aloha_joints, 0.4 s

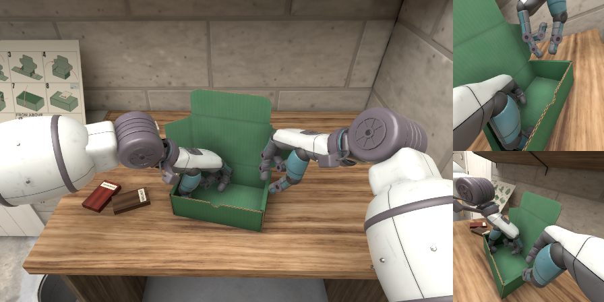R joints 34 29 -18 96 66 -70 -15, 679 -143 926, -9 34 -94, 76 63 16, 3, tips 21 41 153, 24 76 154, 8 54 92. L joints 56 33 -68 93 44 -50 27, 679 -1 828, -5 -11 -99, -83 55 -2, 37, tips 23 -17 137, 23 -96 140, 8 -54 93. Torso joints 554. Base. Camera 236 -166 1379, 73 20 -65, 25 -97 -1
[0.977, 0.574, -1.184, 1.631, 0.772, -0.871, 0.463, 0.31, 0.023, -0.017, 0.137, 0.023, -0.096, 0.140, 0.008, -0.054, 0.093, 0.595, 0.505, -0.321, 1.671, 1.155, -1.223, -0.262, 0.03, 0.021, 0.041, 0.153, 0.024, 0.076, 0.154, 0.008, 0.054, 0.092, 0.554, 0.000, 0.000, 0.000]

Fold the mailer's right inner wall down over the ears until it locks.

[0.981, 0.559, -1.196, 1.601, 0.779, -0.893, 0.459, 0.40, 0.023, -0.013, 0.138, 0.021, -0.105, 0.144, 0.008, -0.054, 0.093, 0.510, 0.473, -0.233, 1.709, 1.102, -1.143, -0.021, 0.03, 0.021, 0.041, 0.154, 0.024, 0.078, 0.155, 0.008, 0.054, 0.093, 0.553, 0.000, 0.000, 0.000]
